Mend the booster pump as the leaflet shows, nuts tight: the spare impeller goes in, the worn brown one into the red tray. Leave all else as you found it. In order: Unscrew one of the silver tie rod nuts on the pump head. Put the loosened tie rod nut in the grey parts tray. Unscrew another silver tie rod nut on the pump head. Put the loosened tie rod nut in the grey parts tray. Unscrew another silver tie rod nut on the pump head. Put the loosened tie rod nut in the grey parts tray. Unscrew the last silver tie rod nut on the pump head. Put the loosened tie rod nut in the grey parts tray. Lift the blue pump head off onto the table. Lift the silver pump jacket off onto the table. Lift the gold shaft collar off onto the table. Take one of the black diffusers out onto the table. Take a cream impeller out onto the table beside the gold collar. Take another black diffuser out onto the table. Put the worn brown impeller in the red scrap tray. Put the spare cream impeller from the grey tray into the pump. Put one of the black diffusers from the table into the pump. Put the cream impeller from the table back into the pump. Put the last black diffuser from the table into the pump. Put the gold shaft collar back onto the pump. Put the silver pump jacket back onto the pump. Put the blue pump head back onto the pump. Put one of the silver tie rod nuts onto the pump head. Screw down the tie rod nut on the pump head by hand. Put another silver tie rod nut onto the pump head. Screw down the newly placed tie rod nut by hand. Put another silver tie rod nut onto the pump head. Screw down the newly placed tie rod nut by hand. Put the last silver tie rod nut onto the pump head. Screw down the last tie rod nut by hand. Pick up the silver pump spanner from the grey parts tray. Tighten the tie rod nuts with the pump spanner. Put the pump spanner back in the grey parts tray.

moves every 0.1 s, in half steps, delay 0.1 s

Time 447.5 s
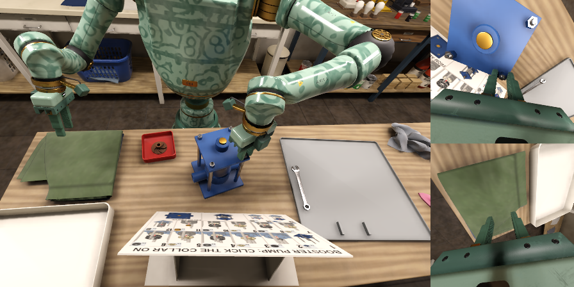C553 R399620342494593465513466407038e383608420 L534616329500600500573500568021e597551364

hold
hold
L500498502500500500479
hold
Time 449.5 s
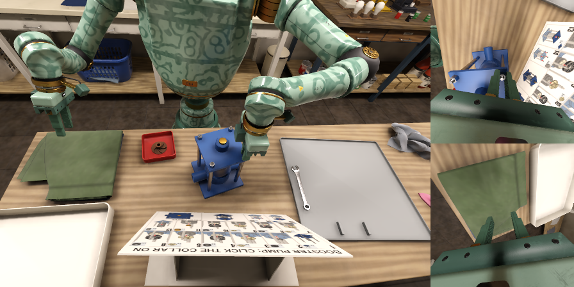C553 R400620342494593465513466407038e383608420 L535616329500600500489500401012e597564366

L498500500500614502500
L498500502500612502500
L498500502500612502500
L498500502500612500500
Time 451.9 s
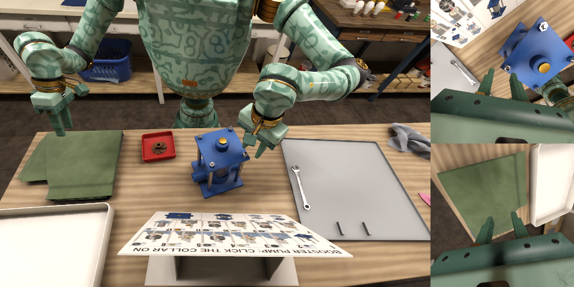C553 R399620342494593465513466407038e384608420 L540609329500600499417500556035e599570369

L546502501500408500500
L544504501500408500500
L544510501500408500500
L547518503500410500500
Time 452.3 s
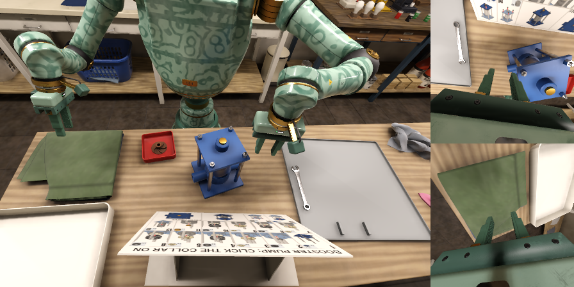C553 R399620342494593465513466407038e384608420 L550610329500600499400500492035e606566374

L547526503500410500500
L545532503502410498500
L544536501502408498500
L546536501500408500500
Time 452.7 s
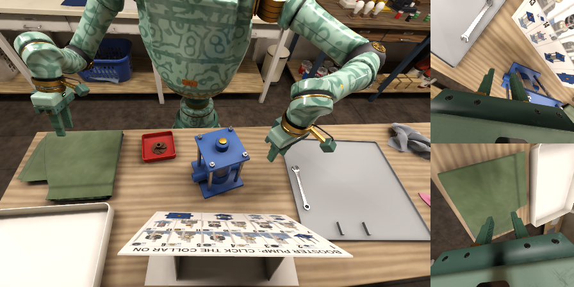C553 R400620342494593465513466407038e384608420 L560617329500600500427500432035e611565380

L547534503498408500500
L547534503500408498500
L545534503500410500500
L544536501500410500500
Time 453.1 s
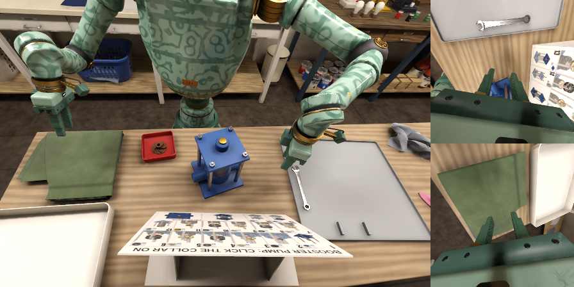C553 R400620342494593465513466407038e384608420 L569624329500600500486500401035e615564386

L545534503500410500500
L547534503500408498500
L547534503500408498500
L544534501500410500500
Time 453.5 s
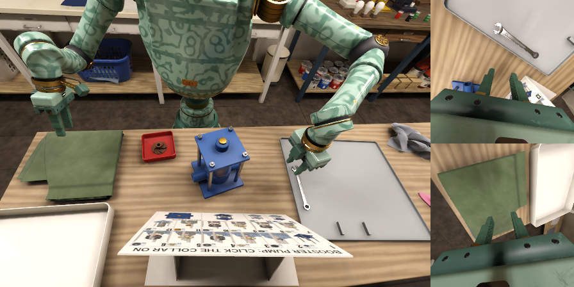C553 R400620342494593465513466407038e384608420 L579632330500600500550500414035e617564390

L544534501500410500500
L547536503500408498500
L547534503498410498500
L540530502498418500500
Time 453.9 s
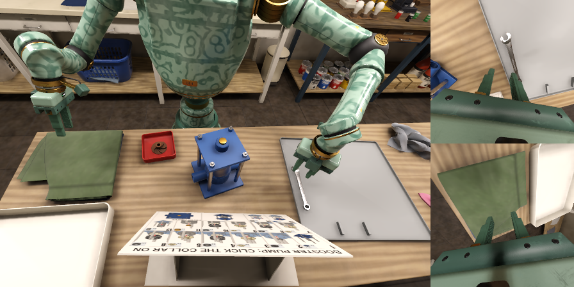C553 R400620342494593465513466407038e384608420 L589640330500600500593500463035e619565393

L534526502500430500500
L524520501500448500500
L516512500500468500500
L508504501500484500500
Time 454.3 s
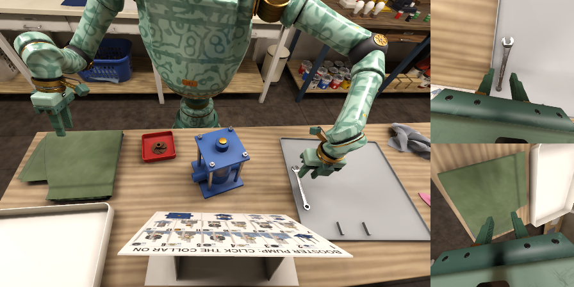C553 R400620342494593465513466407038e384608420 L594644330500600500600500502035e619565394

hold
hold
hold
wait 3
L500524502
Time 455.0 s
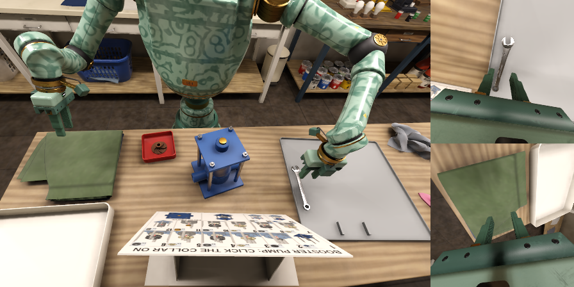C553 R400620342494593465513466407038e384608420 L595644330500600500600500505035e619565394

L500550504500502500500
L501564506
L500560504
L500548502
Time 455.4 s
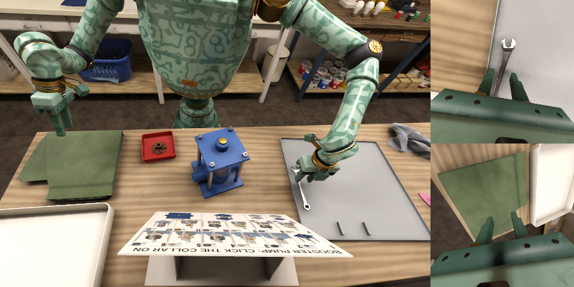C553 R400620342494593465513466407038e384608420 L595656331499600500600501504035e617570392

L500532502
L500516502
hold
hold
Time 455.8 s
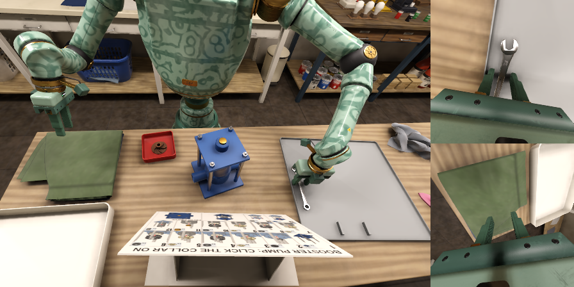C553 R399620343494593465513466407038e384608420 L595660331500600500600500504035e616572392

L500502502
L500498500500500500466
hold
hold
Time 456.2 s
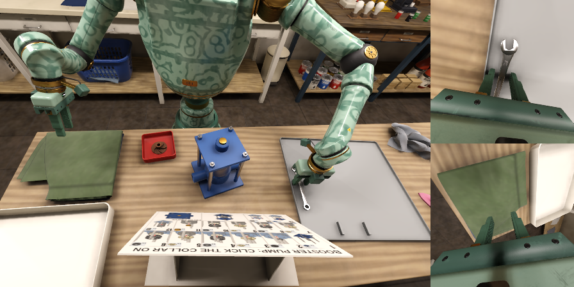C553 R400620342494593465513466407038e384608420 L595659331500600500600500504014e616572392

hold
hold
L500498502
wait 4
L496464498
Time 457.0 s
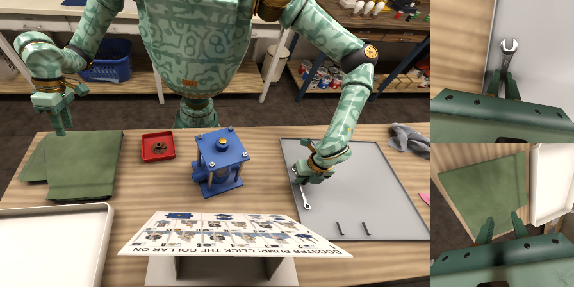C553 R400620342494593465513466407038e384608420 L595659331500600500600500504014e616572392

L489426495
L483402494
L475396491502498500500
L473392489
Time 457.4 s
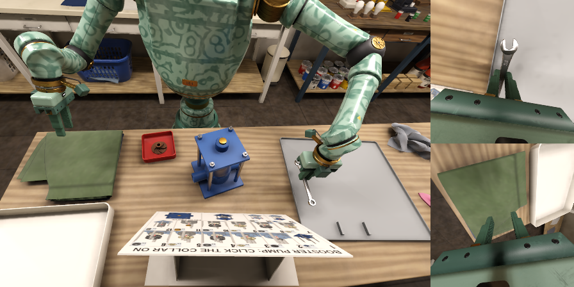C553 R400620342494593465513466407038e384608420 L591642330500600499600500504014e619565393

L470392487500498500500
L470392487500498500500
L471390489502496500500
L471390489
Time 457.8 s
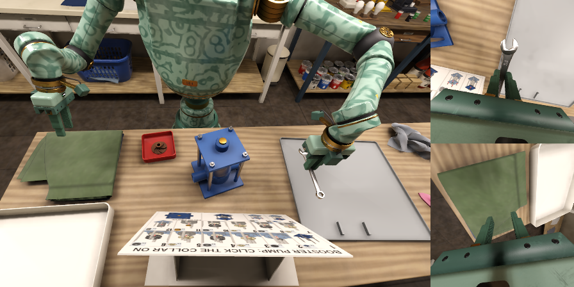C553 R400620342494593465513466407038e384608420 L585619327500600499600500506014e619560391

L468392487500498500500
L462396484500498500500
L454402481500496500500
L435426473502494500500
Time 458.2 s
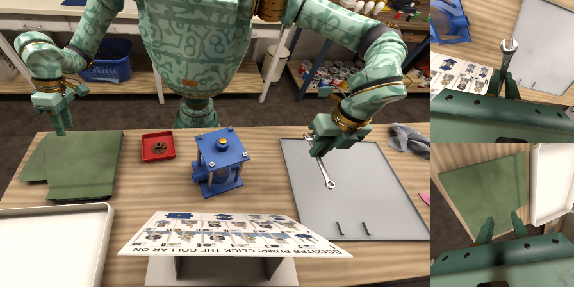C553 R400620342494593465513466407038e384608420 L578598324500600499600500508014e616554385

L414456465502492500500
L401480459500492500500
L397492457498492500500
L399498459498492500500
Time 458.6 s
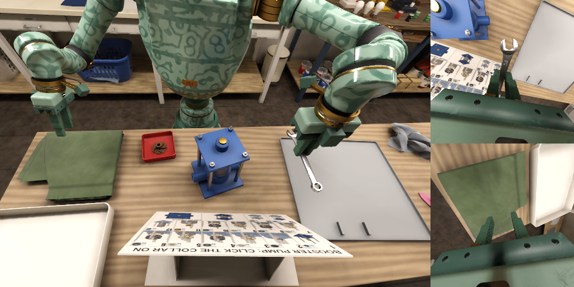C553 R399620342494593465513466407038e384608420 L558592316501600500599499514014e604552370

L401502461498492500500
L420530469498494500500
L445560478498496502500
L475586491
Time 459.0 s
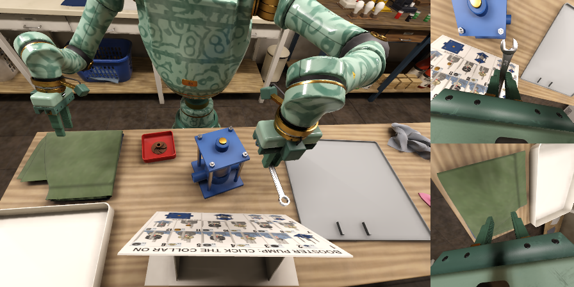C553 R399620342494593465513466407038e384608420 L541598309501600500598499519014e591554360

L494594499
L500582502
L502560502
L502532502
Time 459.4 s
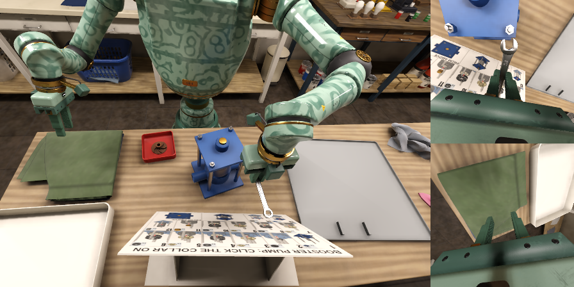C553 R400620342494593465513466407038e384608420 L540614308500600500598500519014e590564361

L502512502
hold
hold
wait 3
L496498500500506500500
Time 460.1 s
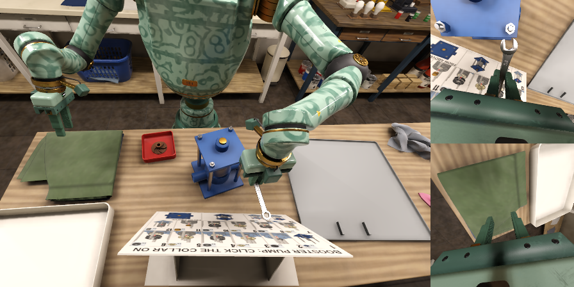C553 R399620342494593465513466407038e384608420 L540616309500600500598500519014e590565361

L494498499500510498500
L493498507500508498500
L494498515500504500500
L492498521
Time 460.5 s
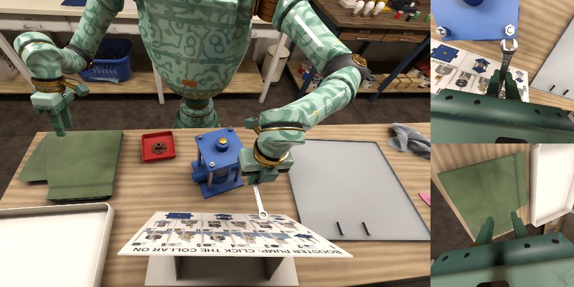C553 R399620342494593465513466407038e384608420 L539616310500600500599500514014e590565361

L492498519
L493500513
L497498508
hold
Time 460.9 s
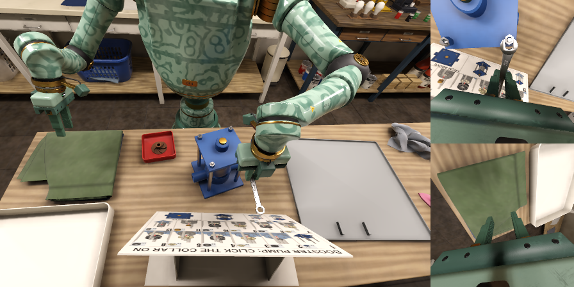C553 R400620342494593465513466407038e384608420 L538616312500600499599500513014e591565362

hold
L497498510502498500500
L496498517
L490498515502506500500
L483498512502518502500
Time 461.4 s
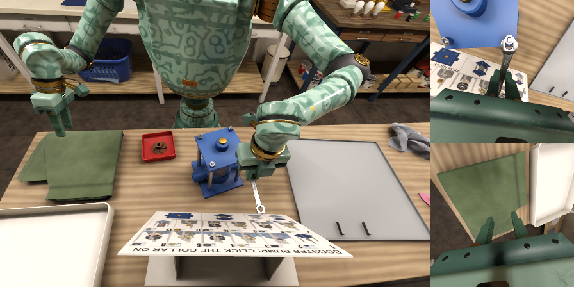C553 R400620342494594465513466407038e384608420 L538616313501600499599499514014e591565362

L481498506502528502500
L482500500500532500500
L480500500500532500500
L478500500500534502500
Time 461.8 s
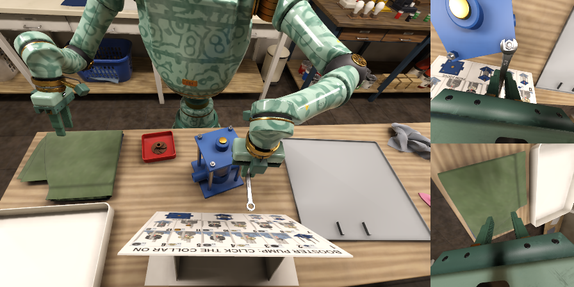C553 R400620342494593465513466407038e384608420 L535616314501600500600499494014e589565361

L478500502500536502500
L478500504500538502500
L476500505500538502500
L477500507500538502500
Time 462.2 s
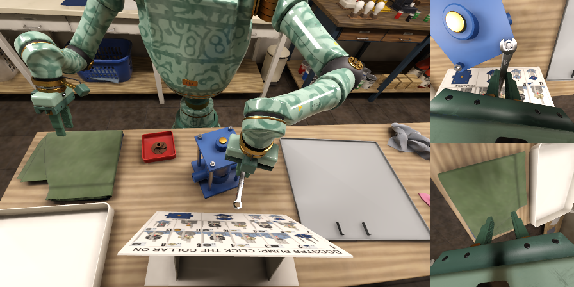C553 R400620342494593465513466407038e384608420 L531616314501600500596499471014e586567360

L477500509500538502500
L477500511500538502500
L479500510500534502500
L483500510500528502500
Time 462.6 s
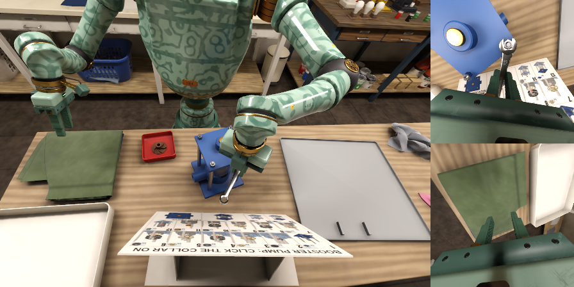C553 R400620342494593465513466407038e384608420 L528616315501600500586499449014e585568359

L487500507500518502500
hold
hold
hold
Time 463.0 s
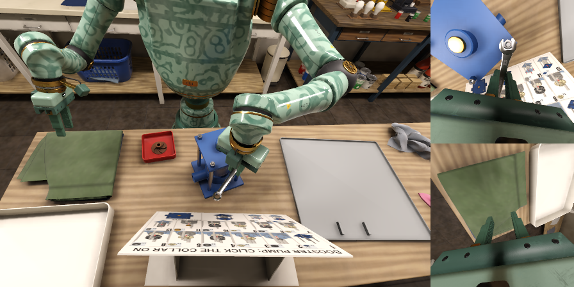C553 R400620342494593465513466407038e384608420 L527616316501600500582499443014e584568359

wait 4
L498500502500494502500
L504500498500484502500
L503500490500486502500
L498498480
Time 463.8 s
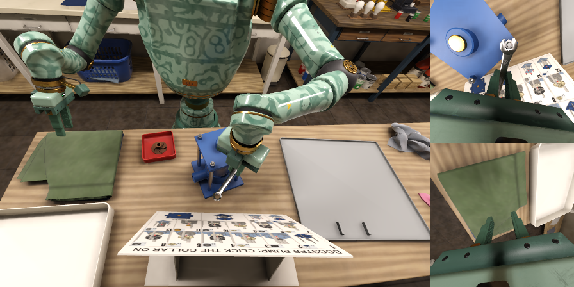C553 R399620342494593465513466407038e384608420 L527616315500600500586500448014e584568359

L493498477
L492494479498502498500
L485470496498512500500
L478446519500526500500
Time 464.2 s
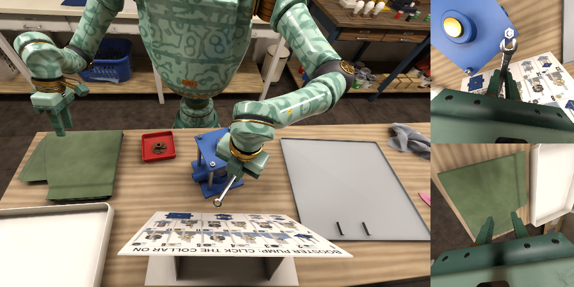C553 R399620342494593465513466407038e384608420 L526615311500600500585500448014e581566357

L457448549500554500500e489486491
L437468571500582500500
L427484582502594500500
L425490585502596500500
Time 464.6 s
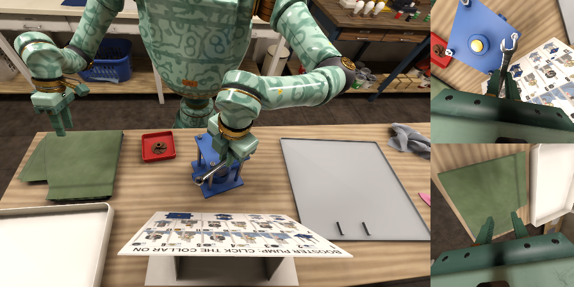C553 R399620342494593465513466407038e384608420 L516606322500600499554499416013e578565355

L425496585502598500500e455520489
L425500585502598500500e447526490
L425502583502596502500e441528490
L427506582502594502500e435530493
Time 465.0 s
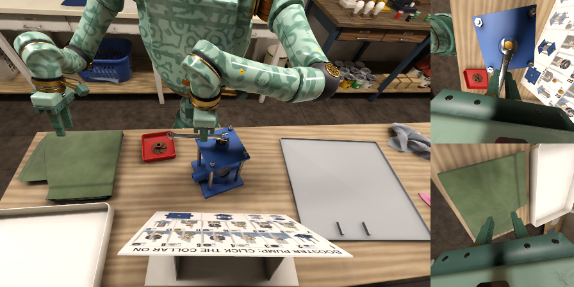C553 R399620342494593465513466407038e384608420 L500606340501600500486500401013e567570353

L429516582502592502500e430538500
L434528576500584500500e434538505
L457540549500556500500e459536509
L482546522500524502500e487538513
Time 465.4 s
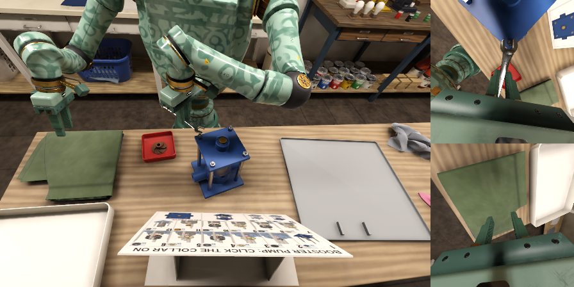C553 R399620342494593465513466407038e384608420 L486610356501600500430501429013e554577354

L497534506
hold
hold
hold
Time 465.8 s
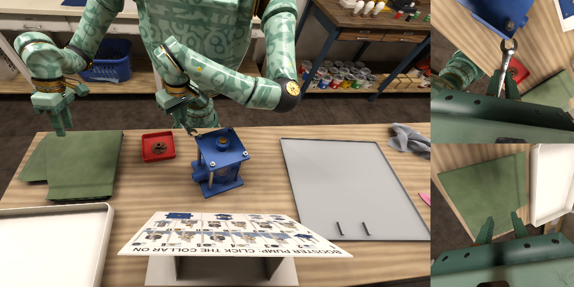C553 R400620342494593465513466407038e383608420 L485616357500600500426500433013e554581355

hold
hold
hold
hold
L506498501500508500500
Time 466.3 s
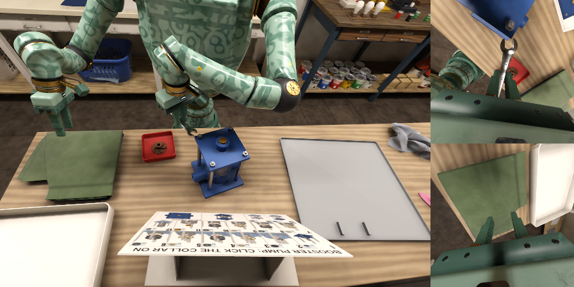C553 R399620342494593465513466407038e383608420 L485616357500600500426500432013e554581355

L510498503500514500500
L511500505500514500500
L508500503500510500500
L512498497500506500500
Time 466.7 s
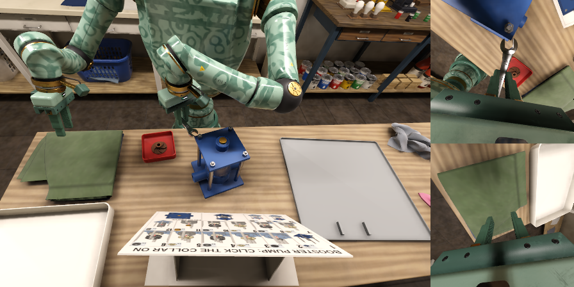C553 R399620342494593465513466407038e383608420 L487616357500600500420500439013e556581356

L515498490
L517498488
L515500490
L513500489498500498500
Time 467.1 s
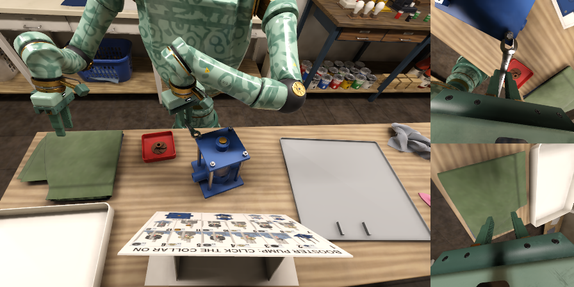C553 R399620342494593465513466407038e383608420 L490616355500600500420500440013e559581356

hold
L500498500
hold
L500498500
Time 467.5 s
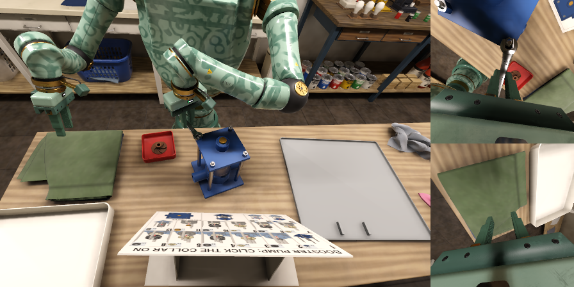C553 R399620342494593465513466407038e384608420 L490616355500600500420500440013e560581356

L504498496500498500500
L507498491
L510498495500508500500
L514500500498520500500
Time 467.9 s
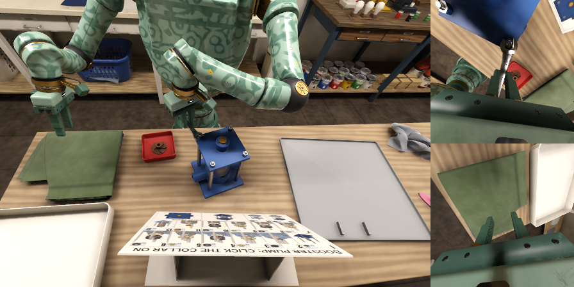C553 R399620343494593465513466407038e383608420 L491616354500600500419501441013e561581356

L515500504498528500500
L517500506500532500500e516498502
L521498506500536498500
L523498506500538498500
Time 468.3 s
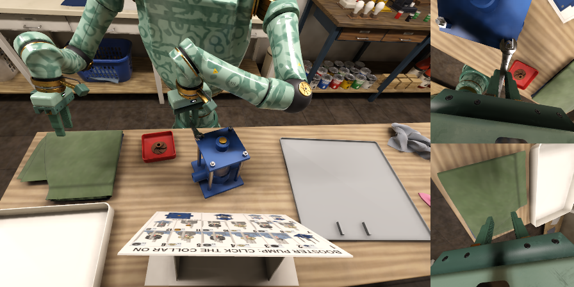C553 R399620342494593465513466407038e383608420 L494616356500600500409500459014e564582357

L523498506500536498500
L523498504500536498500
L524498501500538498500e520494502
L524498501500538498500e523494504
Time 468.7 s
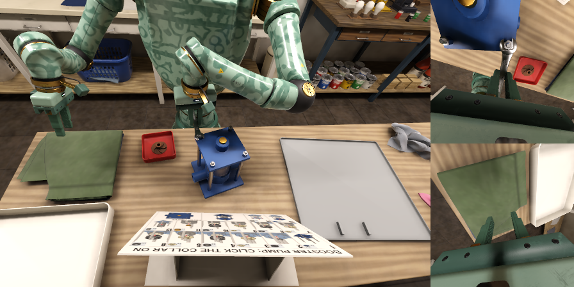C553 R399620343494593465513466407038e383608420 L497616357500600500402500482014e567583358

L526498499500538498500e521498506
L526498497498538498500e521496504
L524500495498532498500e522490500
L519500494498526498500e516490498
